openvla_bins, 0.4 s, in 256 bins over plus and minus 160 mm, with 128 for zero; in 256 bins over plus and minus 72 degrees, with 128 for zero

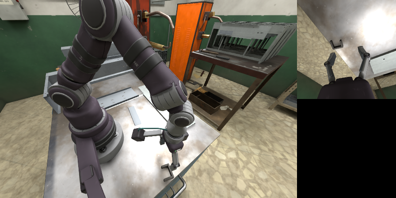R 59 169 308, -1 76 65, -32 -62 72, 64. Camera 1196, 0 -76 -64

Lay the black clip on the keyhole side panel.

131 145 125 128 129 129 177
